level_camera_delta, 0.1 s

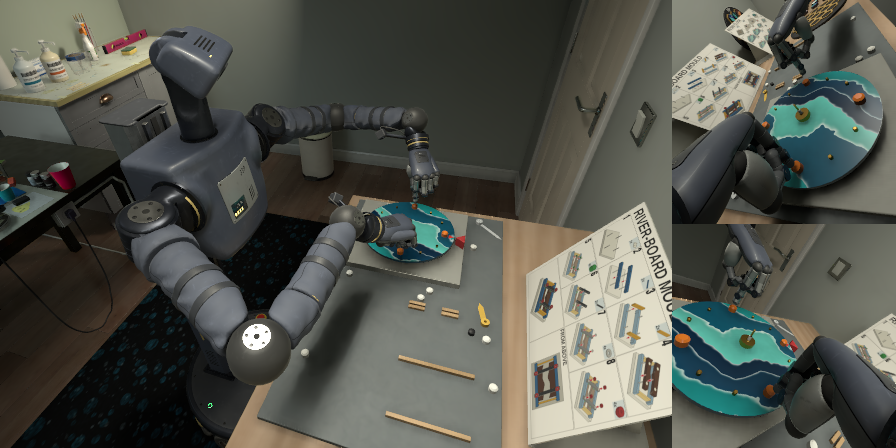R 124 650 691, 22 96 20, 86 -29 42, 0, tips 21 44 80, 18 46 124, 6 44 75, -10 40 66, -23 39 60. L 197 654 886, 0 99 -17, -12 17 98, 0, tips 21 -44 81, 18 -48 125, 6 -43 75, -10 -40 67, -22 -39 59. Base. Camera 742, -3 64 77, 100 5 0

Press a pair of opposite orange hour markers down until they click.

R501504504500500499500t500500500i500502500m500500500r500500500l500500500 L500500500494498501500t500500500i499500500m500500500r500500500l500500500 B500500500
